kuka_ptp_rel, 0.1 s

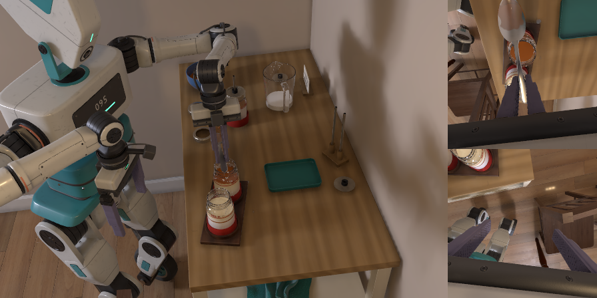R joints 129 50 -106 123 -61 89 -122, 340 -189 262, 0 0 -100, 21 -98 0, 128. L joints 88 40 -74 113 -89 93 17, 436 108 207, 13 -18 -98, 83 56 1, 13. Torso joints 360. Base. Camera 958 -762 1163, -37 64 -67, 89 44 -8

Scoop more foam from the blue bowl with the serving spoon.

L: PTP_REL {A1 -0.67, A2 4.74, A3 1.01, A4 3.33, A5 1.07, A6 0.03, A7 -1.32}
L: GRIP(0.0)
